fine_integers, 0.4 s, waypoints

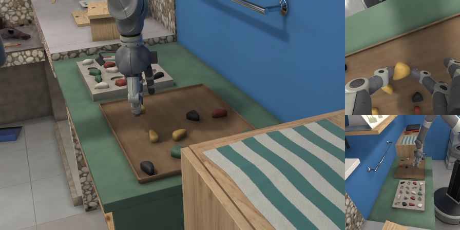R 333 -364 95, 1 0 -100, 90 43 0, 35, tips 0 -31 176, 30 98 174, 0 27 178, -30 99 174. Base. Camera -622 -1006 628, 78 44 -45, 46 -88 -5
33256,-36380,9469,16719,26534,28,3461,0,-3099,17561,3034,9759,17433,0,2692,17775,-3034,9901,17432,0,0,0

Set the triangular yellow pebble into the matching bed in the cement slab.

42625,-31992,9440,19006,24955,-12,2015,0,-2397,17379,3034,9525,17534,0,1592,17489,-3034,9538,17578,-1,0,3
